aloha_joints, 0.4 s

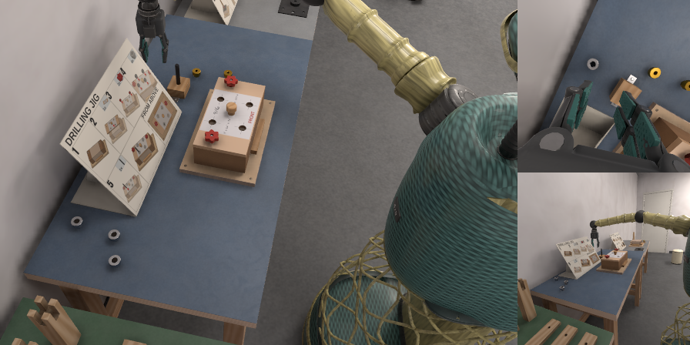R joints 110 47 58 59 -69 -83 90, 908 -555 145, -1 1 -100, -99 -11 1, 48. Torso joints 590. Base. Camera 560 636 1115, -2 -61 -79, -99 -7 7
[1.913, 0.822, 1.017, 1.032, -1.205, -1.450, 1.579, 0.43, 0.590, 0.000, 0.000, 0.000]

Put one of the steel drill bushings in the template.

[1.774, 0.728, 1.033, 0.774, -1.174, -1.404, 1.429, 0.43, 0.589, 0.000, 0.000, 0.000]
